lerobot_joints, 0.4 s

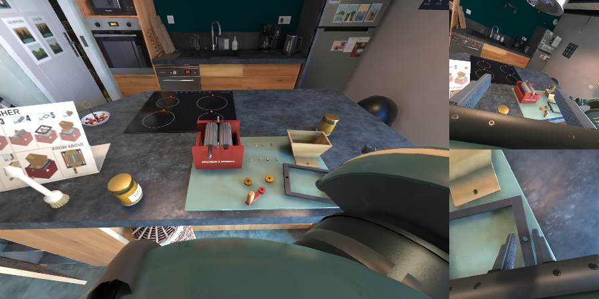R joints 61 130 -105 133 -129 38 65, 174 -528 36, 28 -25 -93, -65 -76 0, 29. L joints 19 62 48 106 -53 86 -8, 342 390 476, 58 -81 -7, -78 -58 22, 110. Torso joints 494. Base. Head -28 44. Camera 102 -38 496, 63 -34 -70, -47 -88 0
{"right_j1.pos": 60.7, "right_j2.pos": 129.8, "right_j3.pos": -104.7, "right_j4.pos": 133.2, "right_j5.pos": -129.3, "right_j6.pos": 37.7, "right_j7.pos": 65.4, "right_grip.pos": 26, "left_j1.pos": 19.0, "left_j2.pos": 61.6, "left_j3.pos": 47.9, "left_j4.pos": 105.7, "left_j5.pos": -53.4, "left_j6.pos": 86.3, "left_j7.pos": -7.9, "left_grip.pos": 100, "t1.pos": 494.5, "forward.pos": 0.0, "left.pos": 0.0, "turn_left.pos": 0.0, "pan.pos": -28.0, "tilt.pos": 44.0}

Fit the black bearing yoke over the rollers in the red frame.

{"right_j1.pos": 60.7, "right_j2.pos": 129.8, "right_j3.pos": -104.7, "right_j4.pos": 133.2, "right_j5.pos": -129.3, "right_j6.pos": 37.6, "right_j7.pos": 65.4, "right_grip.pos": 7, "left_j1.pos": 19.0, "left_j2.pos": 61.5, "left_j3.pos": 47.9, "left_j4.pos": 105.7, "left_j5.pos": -53.4, "left_j6.pos": 86.3, "left_j7.pos": -7.9, "left_grip.pos": 100, "t1.pos": 494.5, "forward.pos": -0.1, "left.pos": 0.1, "turn_left.pos": 0.0, "pan.pos": -27.9, "tilt.pos": 44.0}
